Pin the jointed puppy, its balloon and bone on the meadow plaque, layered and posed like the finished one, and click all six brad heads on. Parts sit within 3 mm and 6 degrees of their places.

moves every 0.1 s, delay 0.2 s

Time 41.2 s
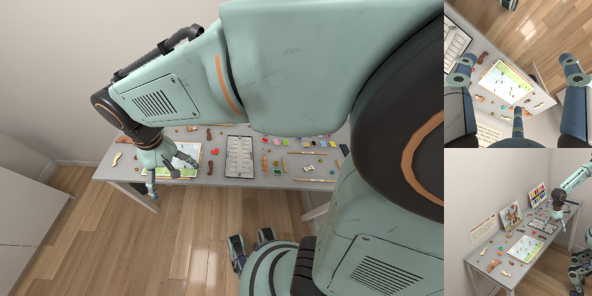C555 R458605303500600500402500479142t500418647i571541647m429541647e531510265

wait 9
R501500500t500501500i499500500m501500500
R508502502t500512500i490494500m510494500
R518505504
R532509507t500511500i491495500m509495500
R545513510t500507499i491495499m509495499
R555516512t500506500i491495500m509495500
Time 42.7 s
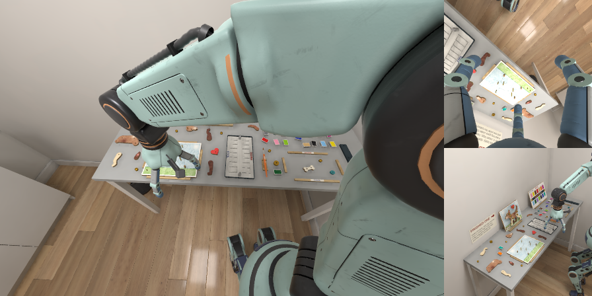C555 R462606303500600500402500479129t500428647i563536647m437536647e533510264

R559517513500499499500t500505500i491495500m509495500
R560517514t500506500i490494500m510494500
R560517514t500507500i490494500m510494500
R560517513501499499500t500508500i490494500m510494500
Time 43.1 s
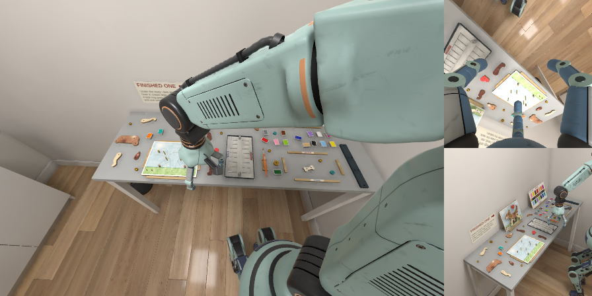C555 R484612309500600500402499479109t500436647i553531647m447531647e543507260

R561517513t500508500i490494499m510494499
R560517514500499499500t500508500i490494495m510494495
R560517515500499499500t500508500i490494491m510494491
R560518515t500508500i489494487m511494487
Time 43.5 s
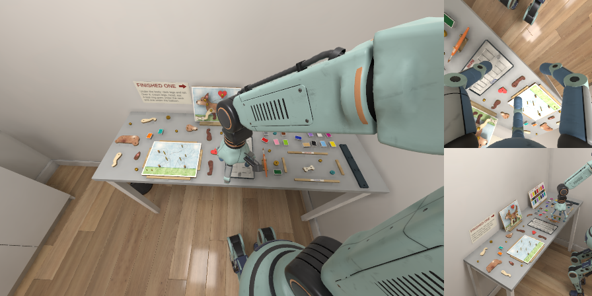C555 R511620315499600500403499477085t500444647i542524647m458524647e548506255

R561518514501499499500t500511495i490494490m510494490
R560517514t500512491i491495494m510495494
R560517514500499499500t500512489i491495498m509495498
R560517515t500513490i495497499m505497499
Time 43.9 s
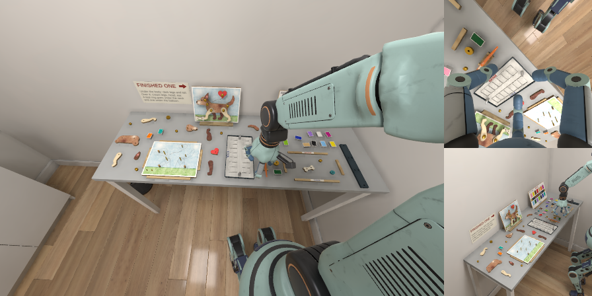C555 R534627320499600500403499476061t500453647i529517636m471517636e548506257

R561517515500499498500t500510494i495497500m504497500
R561517515t500507497m503498500
R560517515501499499500t500505499m502499500
R561518515t500504500
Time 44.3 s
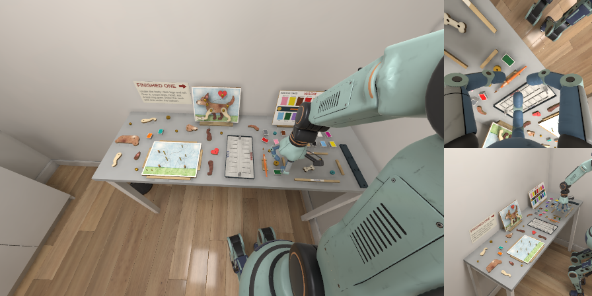C555 R564635327499600500403499475035t500471634i520512633m480512633e551509268

R561518516500499499500t500505500
R560517515t500504499i498499499m502499499
R555517514t500505498i495497497m505497497
R541516511t500501500i500500499m501500500
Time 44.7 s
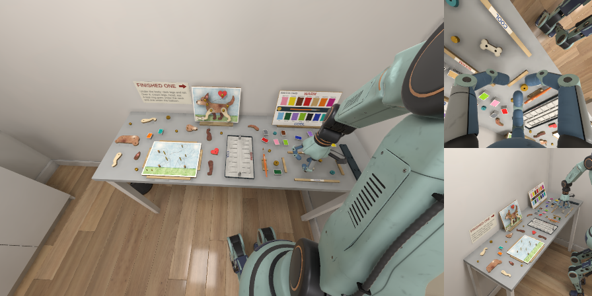C555 R590643333499600500404499474028t500476633i518511633m481511633e561515282

R526514507i501501501m499501501
R512509504
R503503502
hold
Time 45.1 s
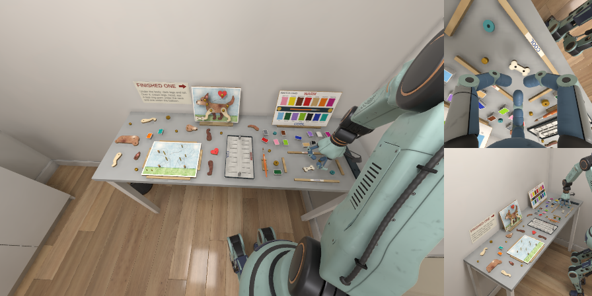C555 R608649337499600499404499473023t500480632i517510631m484510632e572522291

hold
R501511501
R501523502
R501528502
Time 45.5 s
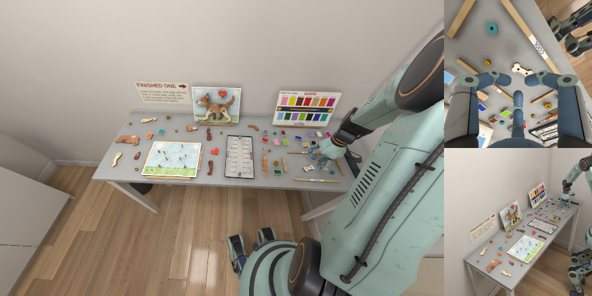C555 R609650338500600500404500473026t500479633i518511633m482511633e572523291

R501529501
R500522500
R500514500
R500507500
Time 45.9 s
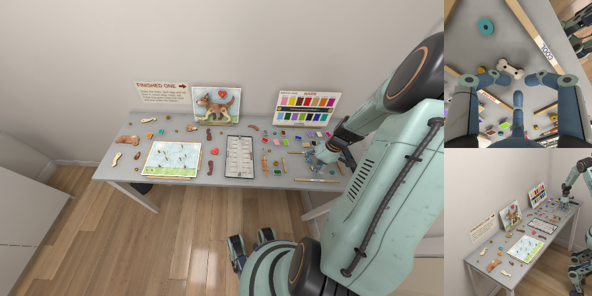C555 R609661338500600500404500473026t500479633i518511633m482511633e576529297

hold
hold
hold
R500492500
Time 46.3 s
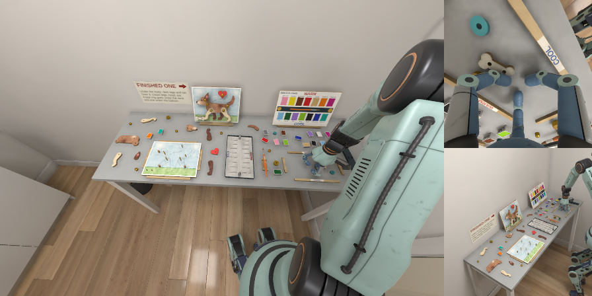C555 R609665339500600500404500473025t500479632i518511633m482511633e577531299

R500483500
R500478499
R500477499
R500485500500500500500
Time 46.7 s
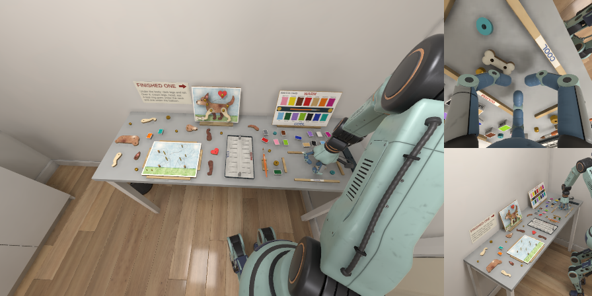C555 R609660339500600500404500473026t500479633i518511633m482511633e576529297

R500495501
hold
hold
R506500501
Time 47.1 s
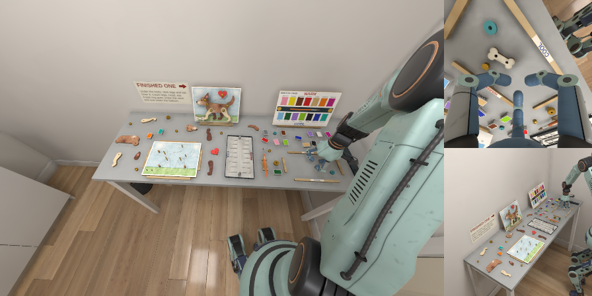C555 R609655339500600500404500473026t500479633i518511633m482511633e574525294

R513500501500501500500
R523500502500503500500
R530500503500503500500
R528500503500503500500
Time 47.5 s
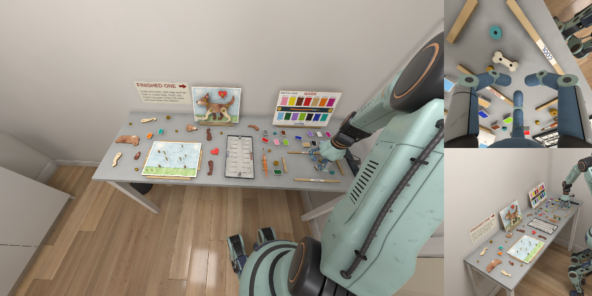C555 R613655339500600500403500474026t500479633i518511633m482511633e576526294

R522500502
R512500501
hold
hold
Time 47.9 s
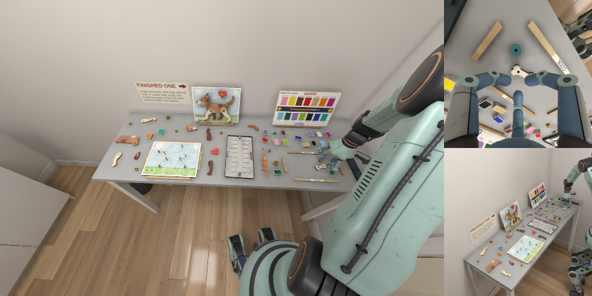C555 R624655340500600500402500478026t500479633i518511633m482511633e582529296

hold
R500513501500501500500
R500525501
R500525501
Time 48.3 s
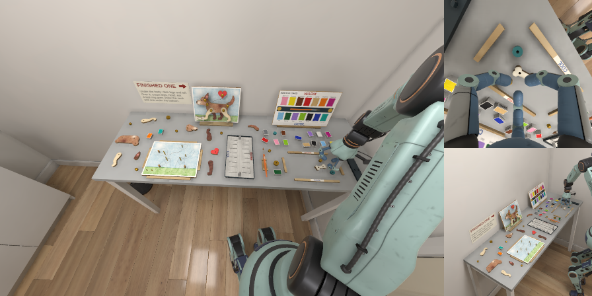C555 R624656340500600500402500478026t500479633i518511633m482511633e582530296

R500517500
R500509499
hold
hold
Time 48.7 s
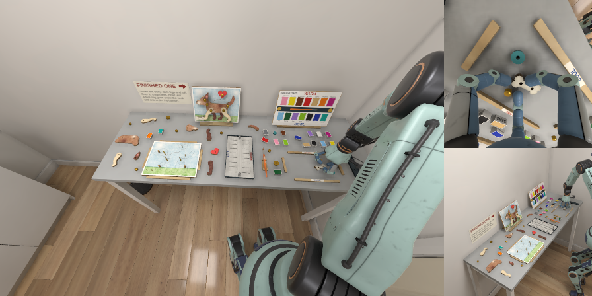C555 R624665340500600500402500479026t500479633i518511633m482511633e585535300

hold
Rt500505500i496497500m504497500
hold
Rt500505500i495497500m504497500
Rt500504500i495497500m505497500
Rt500504500i495497500m505498500
